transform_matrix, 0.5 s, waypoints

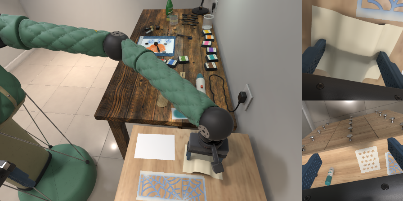R 589 -352 1117, 0 0 -100, 0 100 0, 110. L 972 -89 873, 0 -1 -100, -100 9 0, 85. Camera 867 -367 1456, -14 67 -73, 99 14 -6
right matrix: -1.000 0.000 -0.002 0.589 0.000 1.000 0.001 -0.352 0.002 0.001 -1.000 1.117; gripper: 0.110
left matrix: -0.087 -0.996 -0.001 0.972 -0.996 0.087 -0.005 -0.089 0.005 0.000 -1.000 0.873; gripper: 0.085

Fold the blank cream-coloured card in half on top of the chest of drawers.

right matrix: -1.000 0.000 -0.003 0.590 0.000 1.000 0.001 -0.352 0.003 0.001 -1.000 1.117
left matrix: -0.088 -0.996 -0.002 0.973 -0.996 0.088 -0.004 -0.088 0.005 0.002 -1.000 0.882; gripper: 0.066
